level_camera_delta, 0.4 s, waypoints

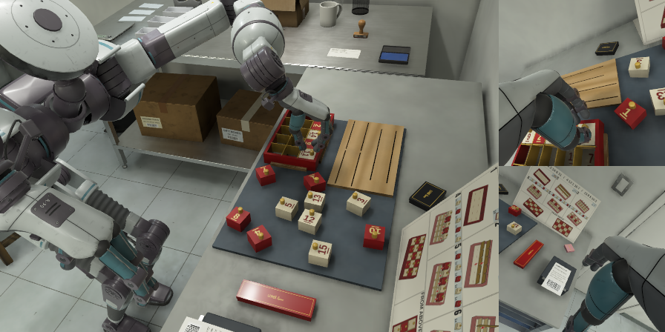R -258 482 346, -1 100 0, 93 1 -36, 119, tips 21 -14 152, 30 130 154, 6 130 155. L 100 676 867, -3 100 -1, -100 -3 -6, 15, tips 22 -40 153, 34 -76 155, 9 -75 154. Base. Camera 765, -6 65 76, 100 9 0

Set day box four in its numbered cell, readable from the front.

R500500500t500500500 L461495425500546498501t500500500i500500500m500500500 B500500500
